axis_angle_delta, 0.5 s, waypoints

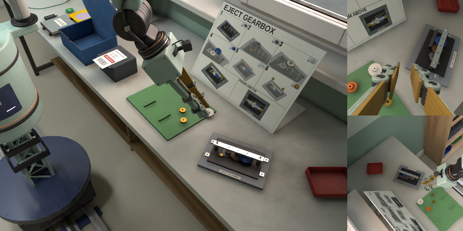R 605 482 117, 42 37 -83, 69 -73 3, 26. Camera 1051 0 757, -53 44 -72, 64 77 0

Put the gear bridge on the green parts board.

position: 13.8 0.4 -0.1; rotation: -0.45 0.76 -0.47 33.9
